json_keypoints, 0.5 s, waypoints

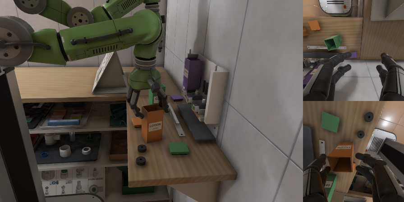R 400 -90 111, -1 14 -99, -96 -28 -3, 71, tips 18 -75 146, 18 12 147, -18 13 147, -18 -70 147. L 481 249 247, 11 0 -99, 1 100 0, 72, tips 18 75 146, 18 -13 147, -18 -13 147, -18 70 147. Base. Camera 344 -684 404, 12 91 -40, 99 -12 2
{"right": {"points": [401.4, -107.0, 229.3, 444.0, -76.8, 112.1, 356.7, -102.5, 109.1], "thumb": [18.4, -74.6, 145.9], "index": [18.4, 12.5, 146.6], "middle": [-18.4, 13.0, 146.7], "ring": [-18.4, -70.0, 146.7]}, "left": {"points": [468.2, 248.8, 366.7, 481.7, 295.1, 247.6, 480.4, 203.1, 247.2], "thumb": [18.2, 75.2, 145.5], "index": [18.4, -12.8, 146.8], "middle": [-18.4, -13.2, 146.5], "ring": [-18.4, 70.4, 146.6]}, "base": [0.0, 0.0, 0.000]}

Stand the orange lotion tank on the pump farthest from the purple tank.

{"right": {"points": [401.4, -107.0, 229.4, 428.0, -81.6, 111.6, 373.0, -97.8, 109.7], "thumb": [18.4, -49.1, 147.3], "index": [18.4, -8.1, 135.7], "middle": [-18.4, -8.4, 135.5], "ring": [-18.4, -58.6, 148.2]}, "left": {"points": [468.4, 248.7, 366.6, 481.9, 294.7, 247.5, 480.6, 203.3, 247.1], "thumb": [18.6, 75.3, 145.8], "index": [18.4, -12.6, 146.4], "middle": [-18.4, -13.1, 146.6], "ring": [-18.4, 69.6, 146.3]}, "base": [0.0, -0.1, 0.000]}
